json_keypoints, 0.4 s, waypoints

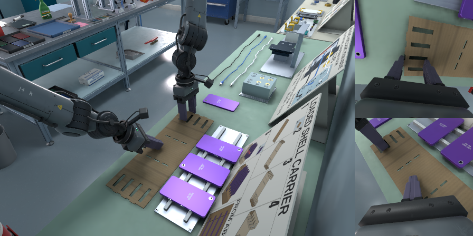R 355 -36 21, 37 62 -69, 86 -50 1, 0. L 353 160 19, 13 -9 -99, -6 -100 8, 51. Base. Camera 732 -474 586, -44 65 -62, 84 54 -3
{"right": {"points": [311.3, -110.2, 104.0, 346.9, -30.7, 20.9, 364.1, -40.8, 21.0]}, "left": {"points": [338.3, 170.4, 137.6, 351.5, 124.6, 21.9, 355.4, 195.2, 16.1]}, "base": [0.0, 0.0, 0.000]}

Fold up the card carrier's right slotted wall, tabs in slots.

{"right": {"points": [308.2, -111.5, 97.1, 342.6, -33.4, 12.1, 359.8, -43.5, 12.2]}, "left": {"points": [300.3, 173.2, 139.6, 348.3, 119.8, 37.1, 350.7, 189.4, 26.3]}, "base": [-0.1, -0.1, 0.000]}
